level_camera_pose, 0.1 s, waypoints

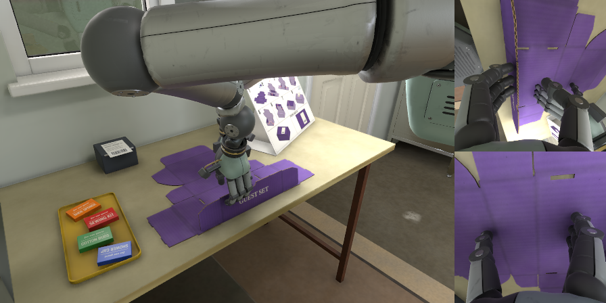R -1 527 845, 0 100 0, 60 -1 -80, 126, tips 0 -76 145, 23 74 147, 0 74 147, -23 74 147. L -8 463 678, -11 95 30, -57 -31 76, 45, tips 0 28 143, 23 -35 146, 0 -35 146, -23 -34 146. Base. Camera 544, -1 46 89, 100 2 0
R500632461500600500560499420126t500500500i500500500m500500500r500500500 L498616419489595530443469576045t500500500i500500500m500500500r500500500 B500500500

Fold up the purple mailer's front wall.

R500634461501600500560499420126t500501501i500497501m500497501r500497501 L492620427502597524441482579050t500507501i500503500m500503500r500501500 B500501500
